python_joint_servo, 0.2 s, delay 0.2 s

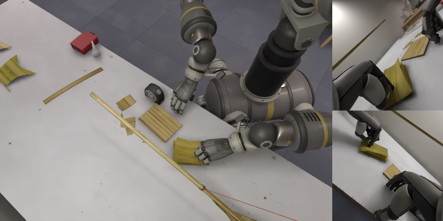R joints 61 9 -95 95 18 -58 57, 441 167 764, 0 3 -100, 71 70 2, 59, tips 13 3 104, 17 75 105, 3 74 105, -11 76 102, -23 76 91. L joints -23 32 9 114 13 -20 21, 433 352 768, 41 1 -91, -91 -3 -41, 0, tips 18 -37 67, 16 -34 102, 5 -36 62, -8 -33 55, -18 -32 50. Torso joints 237. Camera 578 566 1466, -8 -48 -87, -99 14 1
right.servo_j([1.065, 0.162, -1.658, 1.665, 0.312, -1.011, 0.988])
right.gripper.move(0.059)
right.move_thumb(0.013, 0.003, 0.104)
right.move_index(0.017, 0.075, 0.105)
right.move_middle(0.003, 0.074, 0.105)
right.move_ring(-0.011, 0.076, 0.102)
right.move_little(-0.023, 0.076, 0.091)
left.servo_j([-0.406, 0.553, 0.159, 1.996, 0.234, -0.345, 0.361])
left.gripper.move(0.000)
left.move_thumb(0.018, -0.037, 0.067)
left.move_index(0.016, -0.034, 0.102)
left.move_middle(0.005, -0.036, 0.062)
left.move_ring(-0.008, -0.033, 0.055)
left.move_little(-0.018, -0.032, 0.050)
torso.move(0.237)

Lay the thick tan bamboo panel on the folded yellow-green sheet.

right.servo_j([1.089, 0.131, -1.633, 1.620, 0.351, -1.013, 0.969])
right.gripper.move(0.079)
right.move_thumb(0.013, -0.009, 0.104)
right.move_index(0.017, 0.086, 0.106)
right.move_middle(0.003, 0.087, 0.105)
right.move_ring(-0.011, 0.088, 0.102)
right.move_little(-0.024, 0.086, 0.086)
left.servo_j([-0.406, 0.552, 0.154, 1.981, 0.233, -0.341, 0.359])
left.move_thumb(0.018, -0.038, 0.068)
left.move_index(0.018, -0.028, 0.099)
